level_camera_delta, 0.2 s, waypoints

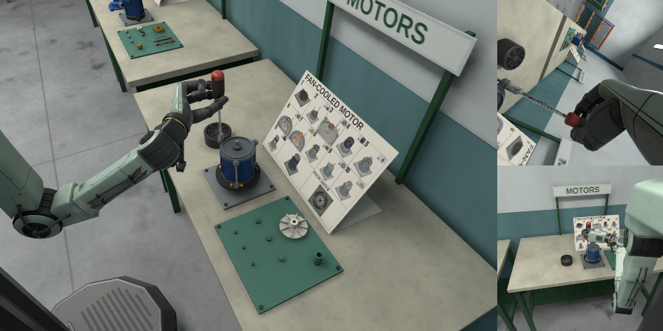R -85 533 768, 80 8 59, -59 -10 80, 20, tips 19 36 148, 31 73 150, 8 78 149, -14 52 68. Base. Camera 835, 0 72 69, 100 0 0

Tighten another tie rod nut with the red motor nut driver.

R500502501499517501485t505537485i498482493m499483493r500500500 B500500500
